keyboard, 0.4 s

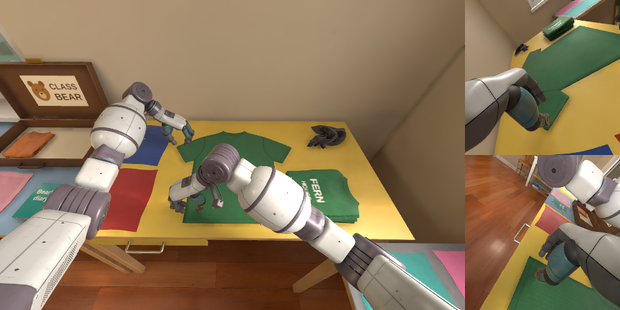R -146 616 311, 0 100 0, -100 0 5, 32, tips 21 32 153, 30 84 154, 6 85 154. L -239 616 636, 1 100 0, -100 1 -4, 32, tips 22 -32 153, 30 -84 155, 6 -84 155. Base. Head 0 48. Camera 1423, 0 74 67, 100 0 0

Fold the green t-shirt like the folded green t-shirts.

R> a4 f7 s1 q2 x1 L> d2 f7 w1 e2
